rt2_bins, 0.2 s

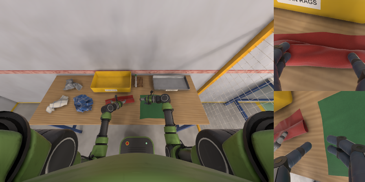R 475 -64 91, 25 41 -88, -9 -89 -44, 30, tips 0 -24 146, 12 23 146, -12 23 146. L 499 186 44, 62 15 -77, 16 -99 -6, 118, tips 0 68 145, 12 -67 147, -12 -66 147. Base. Head 0 58. Camera 101 0 882, 53 0 -85, 0 -100 0

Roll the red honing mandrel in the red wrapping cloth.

0 128 128 128 128 128 128 193 128 128 128 128 128 128 128 128 128 127 128 134 128 128 128 18 128 128 128 128 128 128 128 128 128 128 128 128 128 128
